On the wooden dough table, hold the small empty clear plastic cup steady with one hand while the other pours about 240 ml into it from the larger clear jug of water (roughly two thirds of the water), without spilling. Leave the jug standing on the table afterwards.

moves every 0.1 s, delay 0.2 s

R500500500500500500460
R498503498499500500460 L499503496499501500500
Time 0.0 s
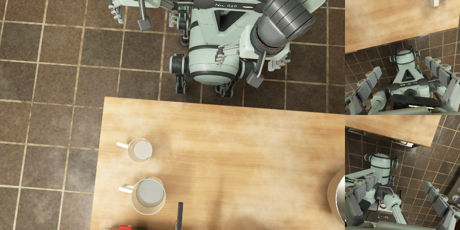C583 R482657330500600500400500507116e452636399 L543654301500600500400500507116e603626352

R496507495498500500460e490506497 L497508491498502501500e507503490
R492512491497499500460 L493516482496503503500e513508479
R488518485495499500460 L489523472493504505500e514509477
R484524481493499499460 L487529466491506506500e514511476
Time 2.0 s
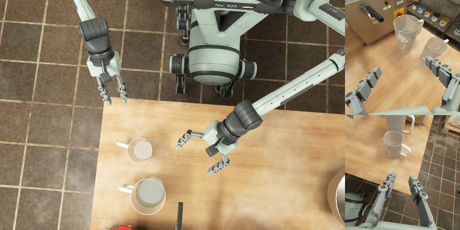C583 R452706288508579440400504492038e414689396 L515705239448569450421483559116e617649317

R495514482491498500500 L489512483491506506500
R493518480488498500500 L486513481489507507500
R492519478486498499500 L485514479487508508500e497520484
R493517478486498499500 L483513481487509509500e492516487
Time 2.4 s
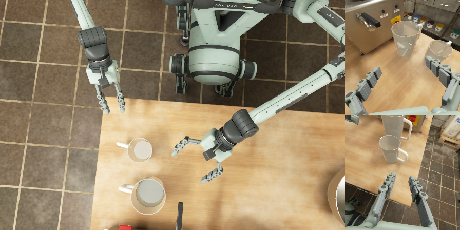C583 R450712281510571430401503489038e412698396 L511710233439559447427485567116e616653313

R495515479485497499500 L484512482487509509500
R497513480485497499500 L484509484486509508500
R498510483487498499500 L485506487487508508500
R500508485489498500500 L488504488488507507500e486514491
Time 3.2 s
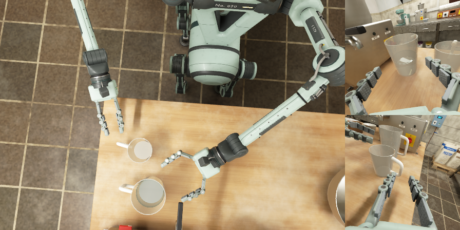C583 R448722265518540410402500481038e413694402 L498717221417524450448499585116e605664304

L500500500
hold
hold
R502501496 L494500499
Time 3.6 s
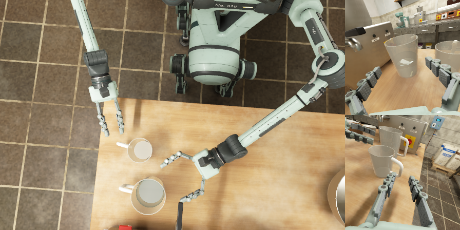C583 R448722265518539410402500481038e413695402 L498717220417522450448500586116e606667303

R505501490 L488500496
R506505483 L479502492
R505507480 L474503489e484521490
R504507482 L472504487e481526489
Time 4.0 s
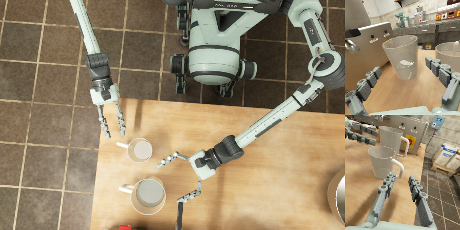C583 R449723262518539410402500481038e412697399 L494717219416522450448500586116e604668302

R503505486499500500462 L474506484e475523493
R501503493 L479505487e476517497
L485503490e482513499
L493501494e491508499
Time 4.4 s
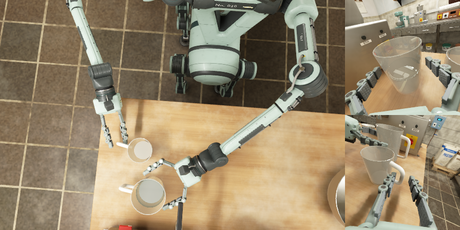C583 R451726255518539410402500481038e411706390 L482720213416523450449500586116e594677298

R500499500 Le498503499
hold
L500500500501500500460
L500500500501500500460
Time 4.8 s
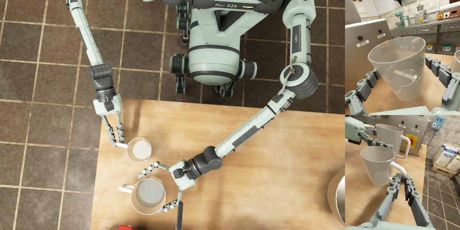C583 R451726255518539410402500481011e411706390 L480720211417522450448500586116e589680298

L500500500500500500460
hold
L500500500500500500460
L500500500500500500460
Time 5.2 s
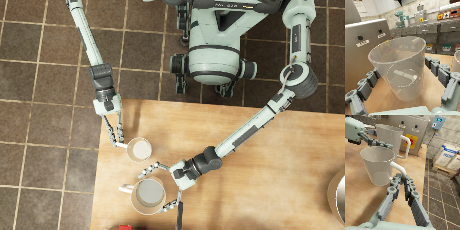C583 R451726255518539410402500481010e411706390 L480720211416523450449499586111e589680298

L500500500500500500490
L500500500500500500490
L500500500500500500490
hold
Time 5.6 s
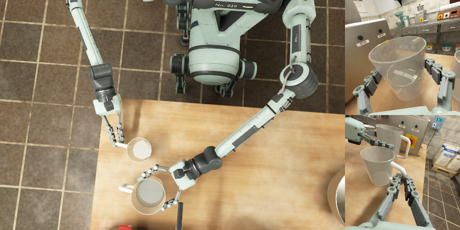C583 R451726255518539409402501481010e411706390 L480720211417523450448499586100e589680298

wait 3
L505499503
L511498507
L517497509
L518497511500500500500e540516491
L516496514e548538487
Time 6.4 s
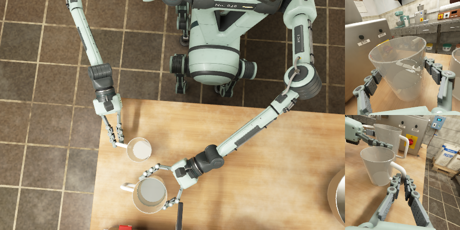C583 R451726255518538410402501481010e411706390 L482720213417523450448499585100e594680297

L518494516e548555488
L523491516498498501500e545553495
L526489517498496501500
L524487519496494499500
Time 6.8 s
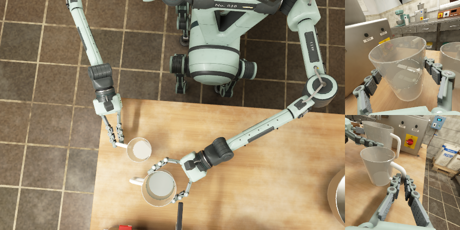C583 R451726255518539410402501481010e411706390 L489720218418524449447500585100e613695293

L520486521492492495500
L514484519489490493500
L506483516489489493500
L498483512489489492500
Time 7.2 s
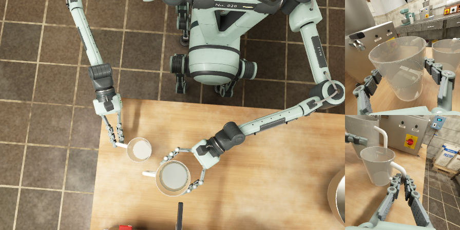C583 R451726255518539410402501481010e411706390 L501715226424524439439508579100e626708294

L492483509489490491500
L488483508489490490500
L486483507490490489500
L484483506490491488500
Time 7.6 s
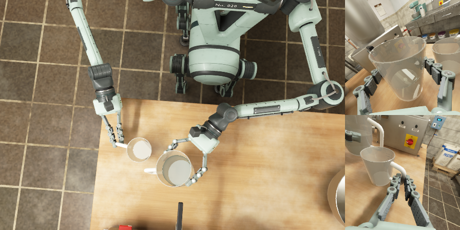C583 R451726255518539410402501481010e411706390 L502709232439522424429529565100e622706293

L484484505491491488500
L486487505492492489500
L488488505492494489500
L491491504494495491500e479478506
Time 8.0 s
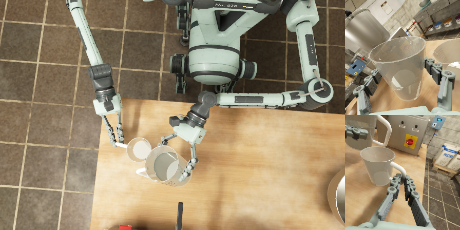C583 R451726255518539410402501481010e411706390 L495702234455520413428550548100e607697292

L494494503496497494500e485479506
L497496502498498497500e492487504
Le497494502
L500499500499500499500
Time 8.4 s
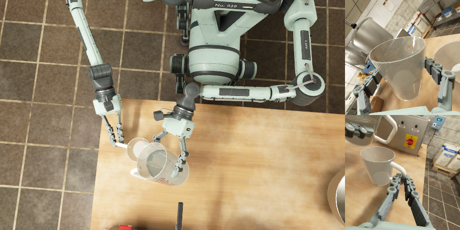C583 R451726255518538410402501481010e411706390 L491699236465517408432563538100e598688295

L500499500
hold
hold
hold
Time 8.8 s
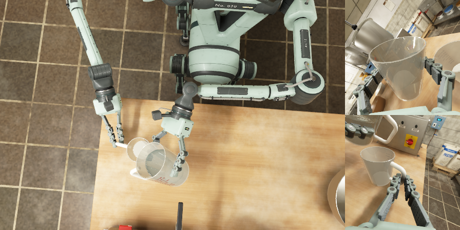C583 R451726255518539410402501481010e411706390 L491698236466517408433565537100e597687295

hold
hold
hold
hold
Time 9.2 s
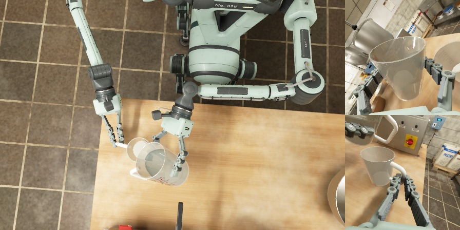C583 R451726255518539410402501481010e411706390 L491698236466517408433564537100e597687295

hold
hold
hold
L499498501498500497500
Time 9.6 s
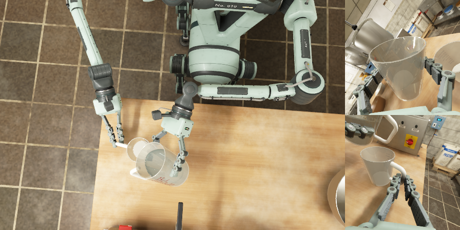C583 R451726255518539410402501481010e411706390 L491698236466517408433564537100e597687295

L497498502496501494500
L496498503494501490500e493483506
L496498503492500486500e489474510
L497497503492500484500e487471512
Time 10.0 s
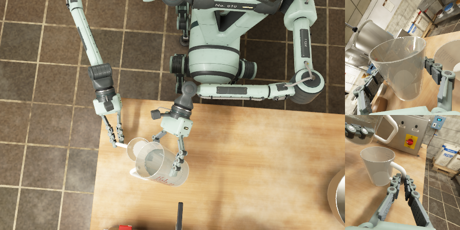C583 R451726255518539410402501481010e411706390 L490698236466516407436568535100e596686295

L498497501492500485500e488473513
L499497501493500488500
L500498501495500491500
L500498501497500495500
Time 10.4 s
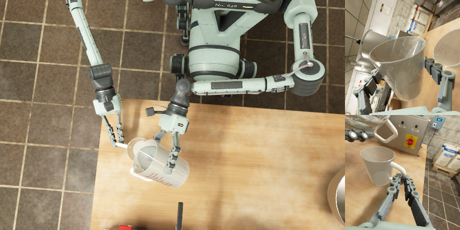C583 R451726255518538410402501481010e411706390 L489698237469512406453584526100e591674300

L500499500499500498500
L499499500499500498500e496494504
L499498500499500498500e495490506
L500498501498500498500e495489506
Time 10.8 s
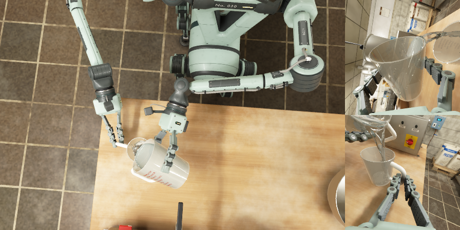C583 R451726255518539410402501481010e411706390 L488697237470510405461589522100e590672302

L500498501498500498500e496491506
L500498501499500498500e496494504
L499499500499500498500e497497502
L500498500499500498500
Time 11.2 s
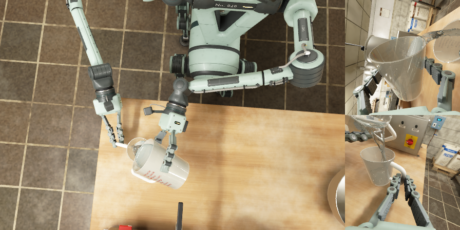C583 R451726255518539410402501481011e411706390 L488697237470509405463591520100e588668304

L500499501499500498500
L500498500499500498500
L500499500498500498500
L500499500498500498500
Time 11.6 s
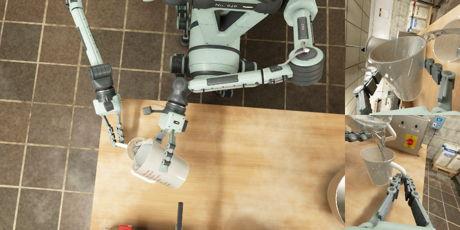C583 R451726255518538410402501481011e411706390 L488697237470509405466592519100e587667305

L499499501499500498500
L499498501499500497500
hold
L500499500498500498500
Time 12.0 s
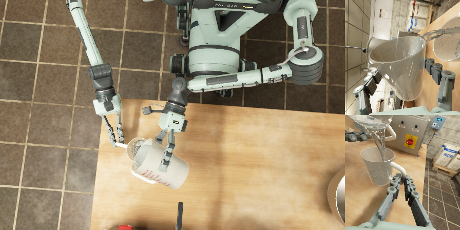C583 R451726255518539410402501481011e411706390 L488697237471508405468593518100e586666305

L500499500498500498500
L499499501499500498500
L499499501499500497500
L499499501498500497500
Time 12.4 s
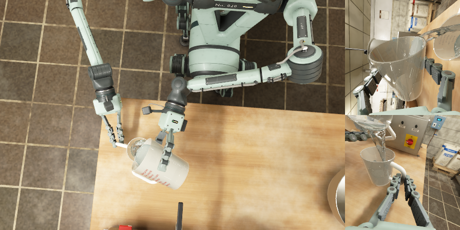C583 R451726255518539410402501481011e411706390 L488696237471507405471595516100e586666306

L499499500498500498500
L499499500499500498500
hold
R500500500500500501500 L501500500501500502500
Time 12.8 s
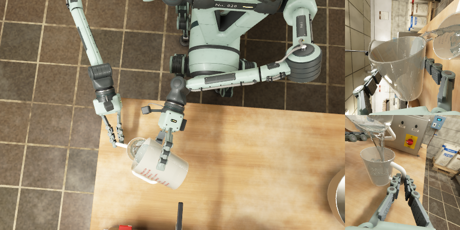C583 R451726255518539410402501481011e411706390 L487696238471506404475596514100e585665306

L503501499504500507500
L504502498506500512500
L503502498508500515500
L503503498509500516500
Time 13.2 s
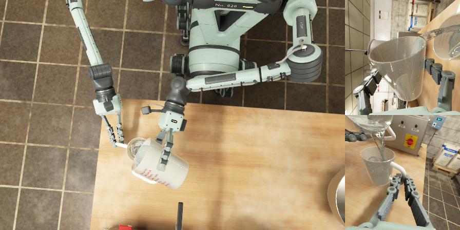C583 R451726255518539410402501481011e411706390 L488696237471508405471594516100e586665306

L503502499509500516500
L503501499509500516500
L503500498509500516500
L506502497509500516500
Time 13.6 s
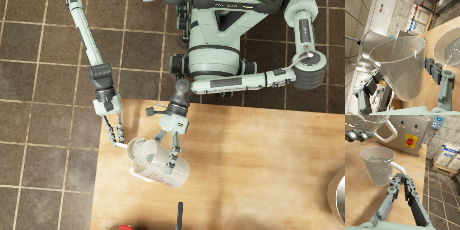C583 R451726255518539410402501481011e411706390 L489698237469513406450582528100e591670302

L507503496508500515500
L507503496506500511500
L504503498504500507500
L502502499
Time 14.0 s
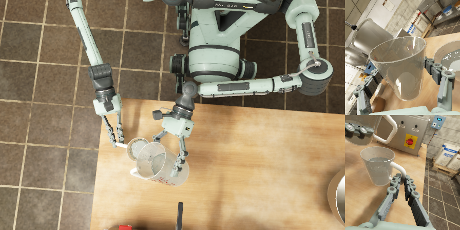C583 R451726255518539410402501481011e411706390 L491699235465518408432562538100e597674299

L500500500500500501500
hold
hold
hold
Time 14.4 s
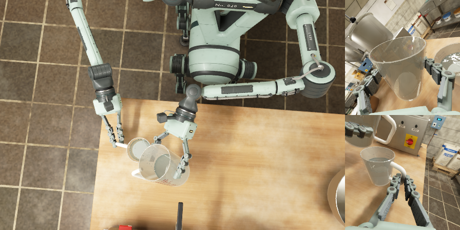C583 R451726255518539410402501481011e411706390 L492700235463519409428556540100e599676298

hold
hold
hold
R500500500500500501527 L501500500500500500500
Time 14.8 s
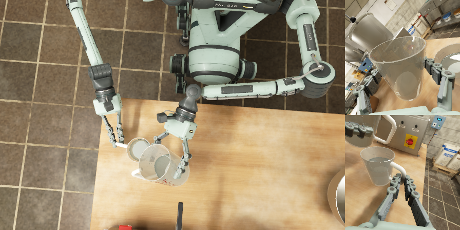C583 R451726255518539410402501481011e411706390 L492700235463519409427556540100e599676298

L503501499501501502500
L505504498503503504500
L510507497504505507500
L513510496506507509500
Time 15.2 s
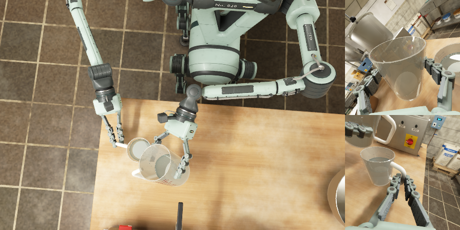C583 R451726255518539410402501481012e411706390 L493700235463519409427555541100e600677298

L515512495507509511500
R500500501 L515513495508510511500
R499497507 L514515495509510511500
R497494514 L511514495509511510500
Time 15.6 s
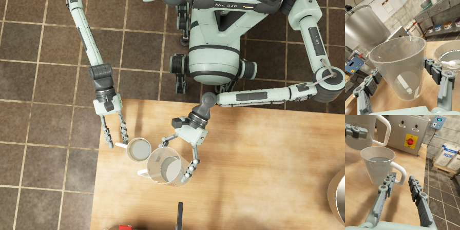C583 R451726255518539410402500481038e411706390 L498704233451521415426540553100e612683296

R495489524 L508513494509512509500
R494485532 L504513491509512509500
R494481534e514464538 L496513488509511508500
R495481532e515473536 L487514484509511507500
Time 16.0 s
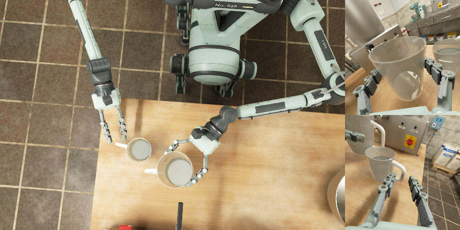C583 R449723261518539410402500481038e412699397 L503711230434523429431520570100e626692296

R496485525e513482528 L474513478507511505500
R497489516 L465510473505509503500
R498495507 L462507474502505501500
L464504477
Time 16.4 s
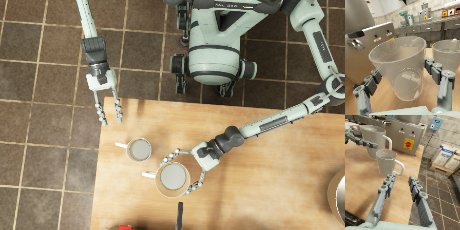C583 R447715274517539409402500481038e418686413 L497717223420523445444503583100e622693295

L472503483
L481501489
L491500494
hold
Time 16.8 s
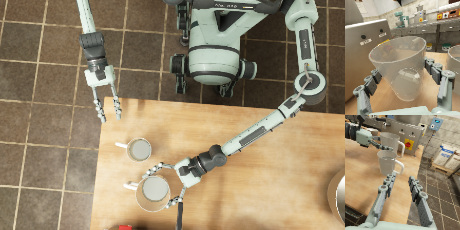C583 R447714276518539410402500481038e419685415 L482720213416523450449500586100e599687295

hold
L500500500500500500500
hold
hold
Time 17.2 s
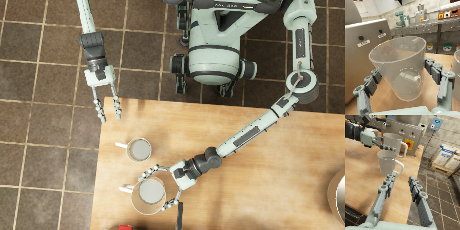C583 R447714276518539410402500481038e419685415 L480720211417523449448500585100e595686295

L499501500500500500516
hold
hold
hold
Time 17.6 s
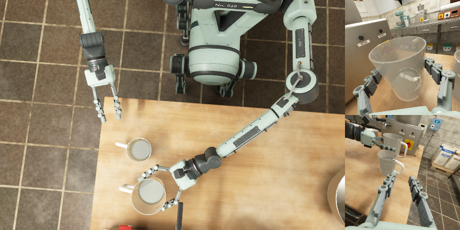C583 R447714276518539410402500481038e419685415 L480720211417523449448500585100e594686295

L500500500
hold
L501500500
L505499503
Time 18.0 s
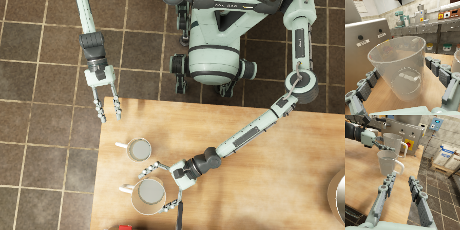C583 R447714276518539410402500481038e419685415 L480720211417523449448500585116e594687295

L511497507499500500500
L520493512
L527490516
L533487520
